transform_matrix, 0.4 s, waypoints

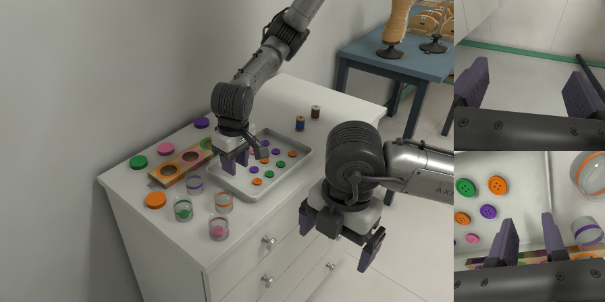R 344 -339 63, 0 -1 -100, 100 -1 0, 32. L 448 -16 141, 0 0 -100, 0 100 0, 94. Base. Camera 823 136 618, -55 -57 -61, -69 72 -5
right matrix: 0.012 1.000 0.003 0.344 1.000 -0.012 -0.005 -0.339 -0.005 0.003 -1.000 0.063; gripper: 0.032
left matrix: -1.000 0.000 -0.001 0.448 0.000 1.000 0.000 -0.016 0.001 0.000 -1.000 0.141; gripper: 0.094
base: 0.000 0.000 0.000

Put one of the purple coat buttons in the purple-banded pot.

right matrix: 0.032 0.999 -0.002 0.281 0.999 -0.032 0.000 -0.333 0.000 -0.002 -1.000 0.048
left matrix: -1.000 0.000 0.000 0.448 0.000 1.000 0.000 -0.016 0.000 0.000 -1.000 0.141
